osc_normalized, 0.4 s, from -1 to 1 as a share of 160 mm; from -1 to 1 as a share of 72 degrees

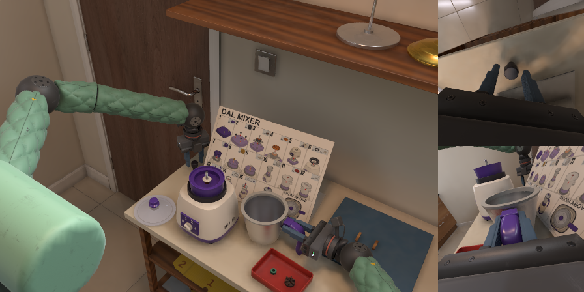R 768 -59 102, -2 100 -5, 100 2 1, 29. L 869 414 41, 0 0 -100, 89 -45 0, 42. Base. Camera -12 -413 1039, 62 50 -61, 63 -78 0

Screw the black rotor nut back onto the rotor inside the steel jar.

[0.000, 0.000, 0.000, 0.000, 0.000, 0.000, 0.99, 0.003, -0.003, -0.020, 0.000, 0.000, 0.000, 0.23, 0.000, 0.000, 0.000]
